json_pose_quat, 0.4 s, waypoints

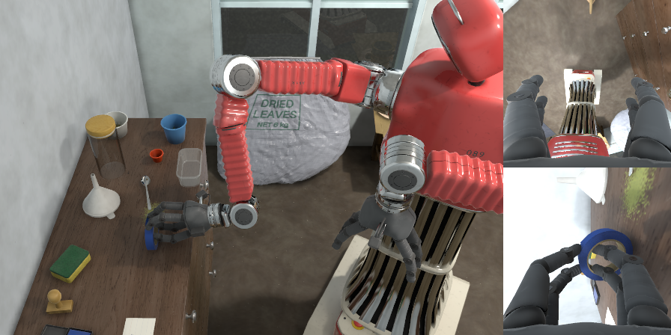R 557 -577 75, 51 -84 -20, -11 17 -98, 12, tips 19 -14 146, 18 14 145, -18 14 146, -18 -15 146. L 505 -44 265, 0 0 -100, 0 -100 0, 126, tips 18 74 147, 18 -74 147, -18 -74 147, -18 74 147. Camera 1113 30 1040, -62 -36 -70, -50 87 0
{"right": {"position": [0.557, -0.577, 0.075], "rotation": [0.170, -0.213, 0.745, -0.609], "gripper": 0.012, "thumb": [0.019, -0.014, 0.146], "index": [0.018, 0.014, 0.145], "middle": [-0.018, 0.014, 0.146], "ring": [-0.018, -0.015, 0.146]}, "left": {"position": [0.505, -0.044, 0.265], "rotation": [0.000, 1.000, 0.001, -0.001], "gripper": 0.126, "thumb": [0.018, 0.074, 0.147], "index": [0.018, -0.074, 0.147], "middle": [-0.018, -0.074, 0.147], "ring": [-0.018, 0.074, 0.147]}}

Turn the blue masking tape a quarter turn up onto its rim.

{"right": {"position": [0.557, -0.578, 0.073], "gripper": 0.014, "thumb": [0.019, -0.015, 0.146], "index": [0.018, 0.015, 0.145], "middle": [-0.018, 0.015, 0.146], "ring": [-0.018, -0.016, 0.146]}}
